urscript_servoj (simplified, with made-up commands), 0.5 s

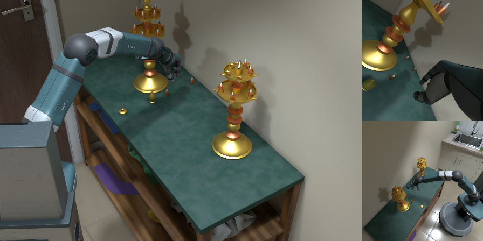R joints 40 39 81 19 -12, 594 -441 141, -2 -15 -99, 86 -50 5, 12, tips 15 28 124, 15 66 126, 6 43 74. Torso joints 485. Base. Camera -988 -404 1253, 76 -3 -65, -4 -100 0
servoj([0.7005, 0.6790, 1.4211, 0.3291, -0.2152])
rq_move(223)
set_thumb([0.015, 0.028, 0.124])
set_index([0.015, 0.066, 0.126])
set_middle([0.006, 0.043, 0.074])
set_torso([0.485])
set_base([0.000, 0.000, 0.0000])

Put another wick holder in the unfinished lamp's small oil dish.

servoj([0.6134, 0.8849, 1.2682, 0.3184, -0.2772])
rq_move(225)
set_base([0.000, 0.000, -0.0002])
